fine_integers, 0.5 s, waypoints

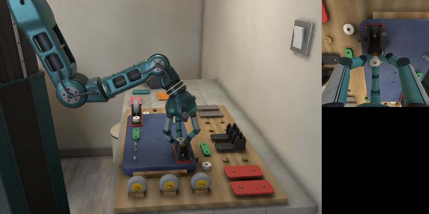R 434 227 882, 0 0 -100, -99 -15 0, 22, tips 0 -20 152, 16 9 152, -17 10 152. Base. Camera 826 -433 1323, -53 75 -40, 82 57 -1
43433,22688,88165,-23772,20503,-11,2231,0,-1975,15189,1640,947,15220,-1705,984,15194,0,0,0

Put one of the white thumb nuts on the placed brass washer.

42512,22568,88034,-23810,20525,19,4470,0,-3402,15147,2830,1599,15220,-2849,1668,15193,33,0,1
